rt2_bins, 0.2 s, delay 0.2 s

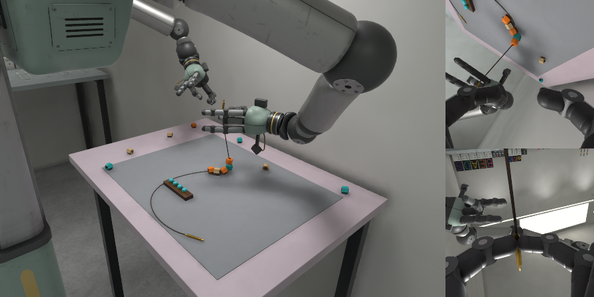R 437 -16 185, -33 94 0, -94 -33 1, 0, tips 0 -12 129, 23 80 144, 0 5 131, -23 84 143. L 513 156 163, -25 -78 -57, 87 8 -48, 33, tips 0 26 129, 23 -102 129, 0 -25 131, -23 -99 132. Base. Camera -137 -668 487, 60 67 -43, 75 -66 2

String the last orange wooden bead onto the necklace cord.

0 128 129 128 128 128 128 255 128 128 128 128 128 128 128 128 128 128 128 128 143 166 112 185 134 174 188 128 128 128 128 128 128 128 128 128 128 128 127 128 128 128
